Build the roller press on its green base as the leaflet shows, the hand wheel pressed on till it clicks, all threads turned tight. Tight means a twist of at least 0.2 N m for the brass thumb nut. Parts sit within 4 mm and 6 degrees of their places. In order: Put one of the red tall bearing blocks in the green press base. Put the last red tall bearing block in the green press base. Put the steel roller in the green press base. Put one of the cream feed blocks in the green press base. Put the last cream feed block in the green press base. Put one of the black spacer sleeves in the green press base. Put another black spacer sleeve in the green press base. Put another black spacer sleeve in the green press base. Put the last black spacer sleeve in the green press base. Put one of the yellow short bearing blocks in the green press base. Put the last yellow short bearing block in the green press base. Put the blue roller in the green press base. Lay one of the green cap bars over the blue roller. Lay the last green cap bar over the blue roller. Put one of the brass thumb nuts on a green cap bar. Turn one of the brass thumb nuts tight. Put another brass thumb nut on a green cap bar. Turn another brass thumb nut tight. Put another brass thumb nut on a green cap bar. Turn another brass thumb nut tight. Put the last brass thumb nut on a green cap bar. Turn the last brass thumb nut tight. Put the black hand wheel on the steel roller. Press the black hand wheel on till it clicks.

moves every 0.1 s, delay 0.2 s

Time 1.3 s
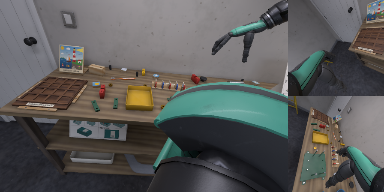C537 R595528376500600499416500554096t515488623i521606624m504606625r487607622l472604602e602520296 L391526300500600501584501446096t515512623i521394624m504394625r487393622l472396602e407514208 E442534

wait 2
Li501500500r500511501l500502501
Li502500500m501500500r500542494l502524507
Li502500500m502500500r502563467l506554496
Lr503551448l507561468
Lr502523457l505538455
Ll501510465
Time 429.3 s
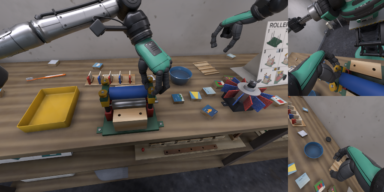C545 R583546376500600500448500585038t515521624i524573626m506573625r490540566l479539560e614514276 L509556320500600501426500567017t516469624i524437625m507436625r490457556l478458551e431520290 E493536

Li497516494m499514494
L503500500499503500500m500513494
Lt497470487m500514494
hold
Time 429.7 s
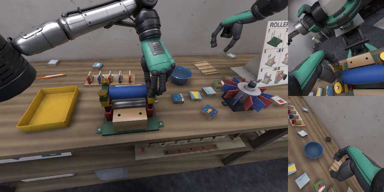C546 R583545376500600500448500585038t515521624i524573626m506573625r490540566l479539560e614514276 L509555321500600501458499591017t517468623i524437625m506436624r490457556l478458551e441520292 E493536

Lt497474489i498514495m500512495
Lt498489496i499506498m500505498
Lt500501500i500499500m499500500
Li500499500m500499500
Lt499501500i500499500m500498500
Lt499501500i500498500m500498500
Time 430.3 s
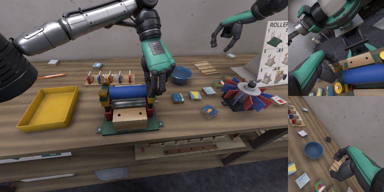C546 R583545376500600500448500585038t515521624i524573626m506573625r490540566l479539560e614514276 L509555321500600500459500591018t518469623i524436625m507435624r490457556l478458551e442520292 E493536

Lt499504500i500496500m500496500
Lt497509500i499492500m500493500r500501502l500500503
Lt497510500i500494500m500495500r500502506l501502505
Lt498505500r500501504l501502506
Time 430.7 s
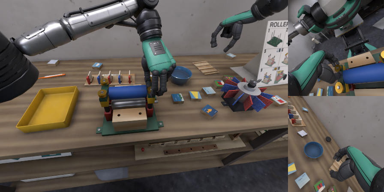C546 R583546376500600500448500585038t515521624i524573626m506573625r490540566l479539560e614514275 L509556321500600500459500591025t518472624i524433625m506432625r490457556l478458551e442520292 E493536

Lm500499501r500503504
Lr500502503l500500502
Lr500501503l500500502
Lr500500502
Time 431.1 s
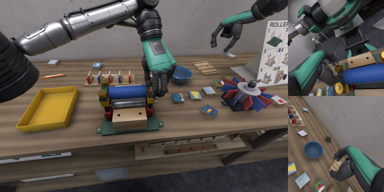C546 R583545376500600500448500585038t515521624i524573626m506573625r490540566l479539560e614514275 L509556320500600500459500591038t515480624i524427625m506427625r490459561l479460557e442520292 E493536

L500499499500499500500r500500502
L500499500500490500500r500500502l500501501
L499500500501479500500r500499501e478497498
L498500500501466500500r500499501
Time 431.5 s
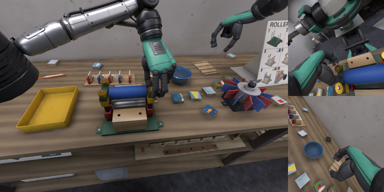C546 R583546376500600500448500585038t515521624i524573626m506573625r490540566l479539560e614514275 L509555320500600500458500591038t515480624i524427625m506427626r490461565l479460559e442520292 E493536

L497500500501457500500e455495490
L497500500500452500500
L497499500500451500500e455488482
L498499500500450500500
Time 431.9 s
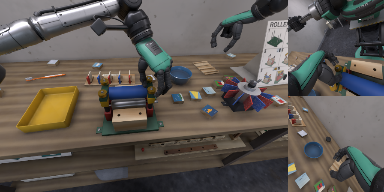C546 R583546376499600500447500585038t515521624i524573626m506573625r490540566l479539560e614514275 L509556321499600501419499559038t515480624i524427625m506427626r490460566l478461560e429519290 E493536

L498499499501450500500
L499500499501451499500e475469478
L499499498501451499500
L499499498501451500500
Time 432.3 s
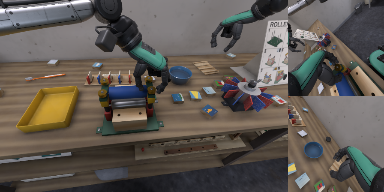C546 R583545376499600500448500585038t515521624i524573626m506573625r490540566l479539560e614514275 L508555320499600500400499493038t515480624i524427625m506427626r490460566l478461560e413513282 E493536

L499500498501452500500
L500499498501452500500e519456485
L500499498501451499500
L501499498501450500500
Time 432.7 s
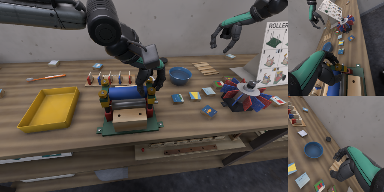C545 R583546376500600500447500585038t515521624i524573626m506573625r490540566l479539560e614514276 L507556320499600500427500432038t515480624i524427625m506427626r490460566l478461560e411497275 E493536

L501498498501450500500e543471497
L502499498500451500500
L502499498500451500500e550483501
L502500498500450500500
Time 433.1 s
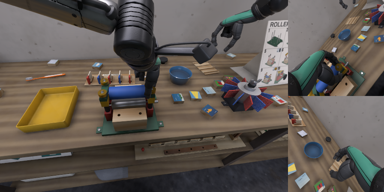C546 R583545376500600500448500585038t515521624i524573626m506573625r490540566l479539560e614514275 L507555319500600500487500401038t515480624i524427625m506427626r490460566l478461560e424482271 E493536

L502500498500450500500e551495502
L503500497500450500500e546506508
L503500497500451500500e535522519
L503500498499456500500e523532525
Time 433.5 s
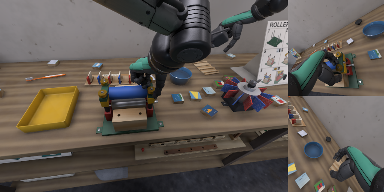C546 R583546376500600500448500585038t515521624i524573626m506573625r490540566l479539560e614514275 L508555319500600501554500416038t515480624i524427625m506427626r490460566l478461560e444477272 E493536

L501501499499464500500e516533523
L500500499499477501500
Le505510506
hold
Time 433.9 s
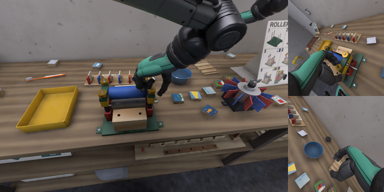C546 R583546376500600500448500585038t515521624i524573626m506573625r490540566l479539560e614514275 L509555318500600501591500459038t515480624i524427625m506427626r490460566l478461560e455487279 E493536

hold
L502500504i500501500m500502500
L504501508t500494501i500507500m500507500e502509505
L504501507t500489501i500511500m500511500
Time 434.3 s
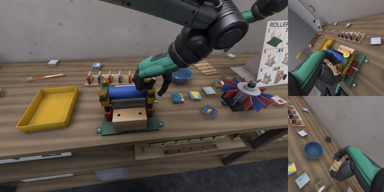C546 R583545376500600500448499585038t515521624i524573626m506573625r490540566l479539560e614514276 L509555318499600500593501463038t515480624i524427625m506427626r490460566l478461560e456490281 E493536

Lt500489500i500507500m500506500
Lt500495500i500505500m500501500
Lt500497499i499503499m500504498
Lt501482494i498510497m500512495r500500498l501500498
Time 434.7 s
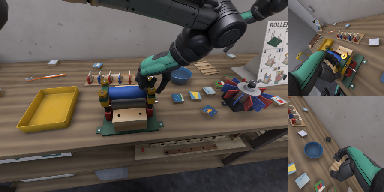C546 R583546376500600500448500585038t515521624i524573626m506573625r490540566l479539560e614514275 L510556321499600500593501463021t515470625i524435626m506433626r490460566l478461560e457492282 E493536

Lt503470487i497516494m499518492r500500497
L501499499500500499500t504465483i497520492m499521490l501500497
L501499499500502499500r500500497
L500499499500511500500t502471486i498518493m499519491r500500497l501500497e489505504
L500499499500522500500t501469485i498519493m499521491r500500497e480511508
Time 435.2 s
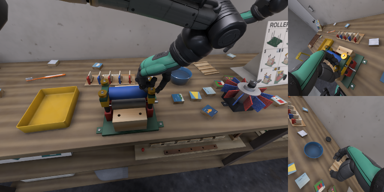C546 R583546376500600500448500585038t515521624i524573626m506573625r490540566l479539560e614514275 L510556321499600500593501463016t517467623i523436625m506435625r490460563l479461558e457492282 E493536

L500498499500534500500t499471486i497518493m500519491r500500497l500500498e471501502
L500498499500543499500t498474488i497513495m501518492r500500497l500500498
L500498500500547499500t496477490i497511496m501515494l500500498
L500498500500547500500t494478491i498510496m501514494r500499498l500499498
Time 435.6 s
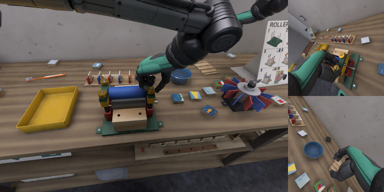C546 R583546376499600500448500585038t515521624i524573626m506573625r490540566l479539560e614514275 L510556320499600500579500439013t520465623i524440624m504435625r491460560l479461555e450494284 E493536

L500498501500547500500t492480492i498509497m501513495
L498499500500547500500t491482493i499507498l500499499
L496499499500547500500t496483493m500511495r499499499l500499499e454513492
L495499500500547500500t495484494i500504499m500512496e458515491
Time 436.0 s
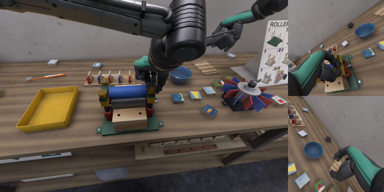C546 R583545375499600500447499585038t515521624i524573626m506573625r490540566l479539560e614514275 L510556320499600500524500403011t522465623i523442623m506437625r491459557l479460552e433494282 E493536

L494500501499546500500t495490497i500502500r499499499l500499499
L494501501499546500500t493495499i500502500m500508497r500498499
L494501501499547500500t491499500i500502500m500507498
L494501502499546500500t489504502i500501500m500505499
